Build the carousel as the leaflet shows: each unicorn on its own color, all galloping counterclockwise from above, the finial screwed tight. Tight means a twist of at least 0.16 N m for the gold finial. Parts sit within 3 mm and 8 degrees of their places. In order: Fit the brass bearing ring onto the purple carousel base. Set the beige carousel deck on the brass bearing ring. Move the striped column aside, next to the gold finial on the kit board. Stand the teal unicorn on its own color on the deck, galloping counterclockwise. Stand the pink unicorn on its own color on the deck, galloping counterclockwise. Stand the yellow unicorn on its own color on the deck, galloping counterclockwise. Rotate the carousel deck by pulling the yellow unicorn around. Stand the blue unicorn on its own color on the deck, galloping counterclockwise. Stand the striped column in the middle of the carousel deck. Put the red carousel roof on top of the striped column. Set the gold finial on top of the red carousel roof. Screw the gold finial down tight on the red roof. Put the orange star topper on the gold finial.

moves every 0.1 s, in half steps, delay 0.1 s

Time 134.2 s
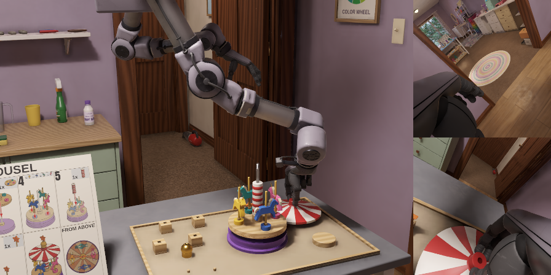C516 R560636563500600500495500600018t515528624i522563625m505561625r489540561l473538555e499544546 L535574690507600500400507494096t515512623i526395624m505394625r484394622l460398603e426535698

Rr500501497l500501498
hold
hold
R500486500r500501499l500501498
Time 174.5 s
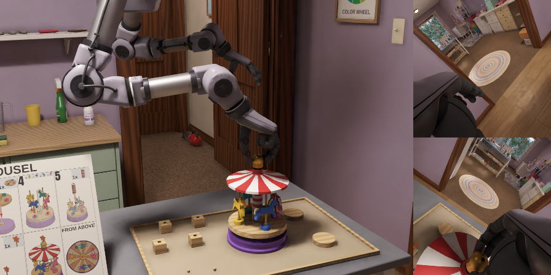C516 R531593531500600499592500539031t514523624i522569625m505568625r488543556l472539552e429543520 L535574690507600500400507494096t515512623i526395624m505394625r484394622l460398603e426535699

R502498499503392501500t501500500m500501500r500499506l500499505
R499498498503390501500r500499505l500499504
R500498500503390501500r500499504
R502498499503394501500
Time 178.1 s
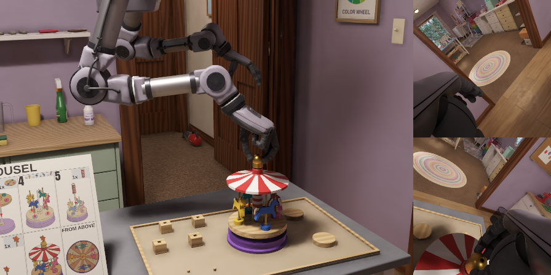C516 R531592531500600500599500483020t514527624i522563626m505562625r488543556l472540551e427546545 L535574690507600500400507494096t515512623i526395624m505394625r484394622l460398603e426535698

R498502501500496500500t503514496i499491497m500494498
R498502501500494500500t501505499i500497499m500498499
R498502501500492500500t500499500i500501500m500501500
R498502501500490500500
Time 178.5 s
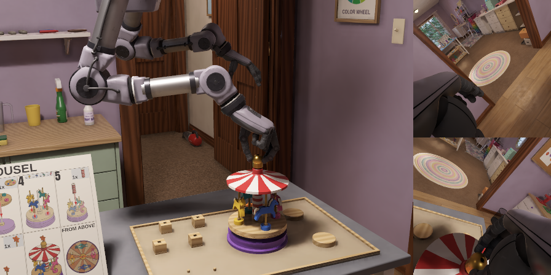C516 R531593531500600500599500486022t515526624i522564626m505563625r488543556l472540551e427546545 L535574690507600500400507494096t515512623i526395624m505394625r484394622l460398603e426535698

R498502501500474500500t500499500m500501500
R498502501500452500500i500501500m500501500
R500502500501426502500t500497500i500503500m500503500
R500502500501402502500t500493500i501508499m500508500r500499503l500499503
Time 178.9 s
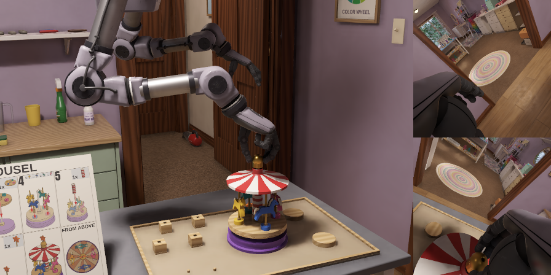C516 R531593532500600500599500513026t515525624i522566626m505565625r488543556l472540551e426545536 L535574690507600500400507494096t515512623i526395624m505394625r484394622l460398603e426535699

R500498500500394500500i501509499m500509500r500497506l501498505
R500498500502392499500t500497500i501505500m500506500r500497507l501498505
R500498500503392501500t500501500m500501500r500499506l500499505
R501498497503392501500i500499500r500500504
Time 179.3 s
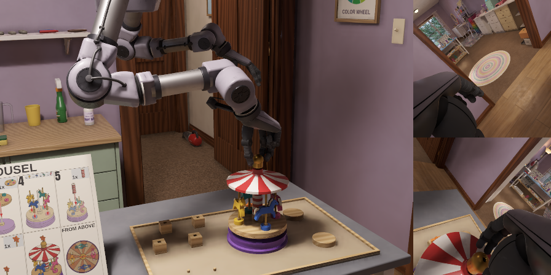C516 R530593532500600499561501579040t515519624i523574625m505574625r489540562l473538556e435540506 L535574690507600500400507494096t515512623i526395624m505394625r484394622l460398603e426535699

R502498499503392501500r500500503
R502498499503394501500l500500501
R503498501502414504500
R503498501501436502500
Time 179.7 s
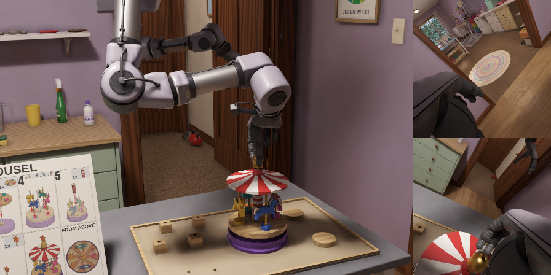C516 R530593531501600500488500599038t515520624i523573625m505573625r489540566l473538559e454542502 L535574690507600500400507494096t515512623i526395624m505394625r484394622l460398603e426535698

R501498502501466502500
hold
hold
hold
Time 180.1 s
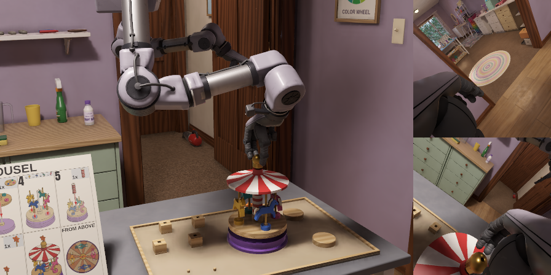C516 R530593531500600500467500594038t515520624i523573625m505573625r489540566l473538559e462545508 L535574690507600500400507494096t515512623i526395624m505394625r484394622l460398603e426535698

Rt500501500i500499500m500499500
R502498499498502501500t500504500i500496500m500496500
R502498499498504501500m500496500
R500498500500504500500t500504500i500496500m500496500
R497500499500504500500t500503500i500496500m500496500
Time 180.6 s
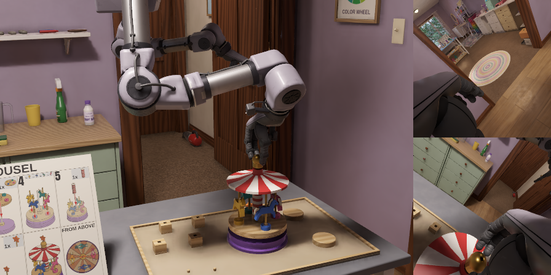C516 R531592531499600500469500595031t515523624i523570625m505569625r489540566l473538559e462546508 L535574690507600500400507494096t515512623i526395624m505394625r484394622l460398603e426535698

R499500498500504500500t500503500i500496500m500496500
R500500500500504500500t500503500i500496500m500496500
Rt500504500i500495500m500496500
R500500500500504500500t500499500i500501500m500495500
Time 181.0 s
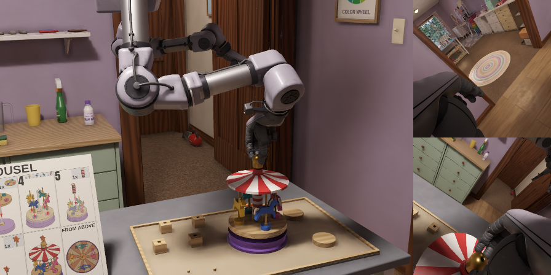C516 R530592531499600500471500596025t515526624i522566625m505565625r489540566l473538559e461545507 L535574690507600500400507494096t515512623i526395624m505394625r484394622l460398603e426535698

R502502499500508500500t501507499i500497499m500498499r500500499
R502502499500524500500t502515496i499494498m500495497r500500497l500500498
R500502500499546498500t502519494i499491497m500493496
R498502501499574498500t502515496i499492498r500500497l500500497
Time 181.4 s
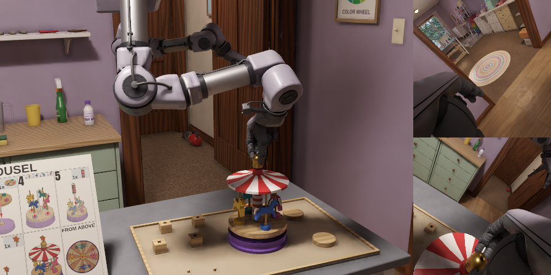C516 R531593531499600500480500598022t515527624i522565625m505564625r489540565l473538559e459544506 L535574690507600500400507494096t515512623i526395624m505394625r484394622l460398603e426535699

R500504500500596500500t502516495i499491497r500500497
R500502500502606499500t503518495i499490497m500492497l500500498
R498502501501608497500r500500497l500500498
R499502503499608498500l500500498
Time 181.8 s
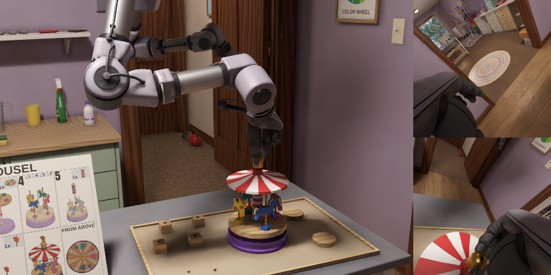C516 R531593531499600500543501590021t514528624i522565625m505563624r489540561l473538556e444539500 L535574690507600499400507494096t515512623i526395624m505394625r484394622l460398603e426535699

R499502503499610498500r500501497l500501498
R501502502499610498500
R500502500497604499500
R499502503497588499500r500501499l500501498
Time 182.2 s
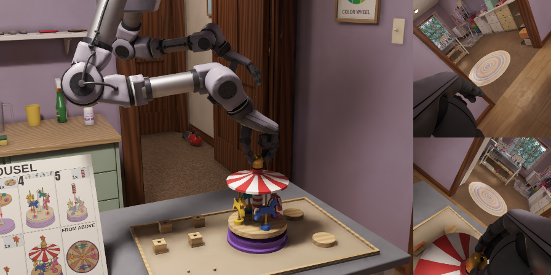C516 R531593531499600501595500532021t514528624i522564625m505563624r488541558l473538553e428543521 L535574690507600500400507494096t515512623i526395624m505394625r484394622l460398603e426535698

R499502503497564499500
R501502502497534499500
R501502502r500501499l500501499
R500502500498502501500
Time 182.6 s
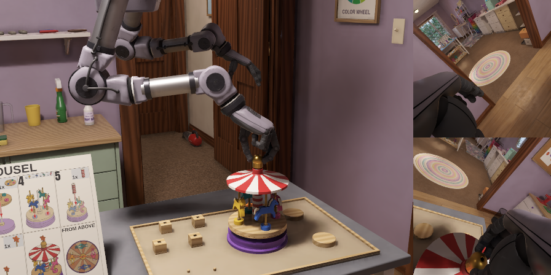C516 R531593531500600500599500485021t514528624i522564625m505563625r488542557l472539551e426546545 L535574690507600500400507494096t515512623i526395624m505394625r484394622l460398603e426535698

R501502502
hold
Rt502514496i499493498m500494498
R501502502500498500500t501505499i500498499m500498499
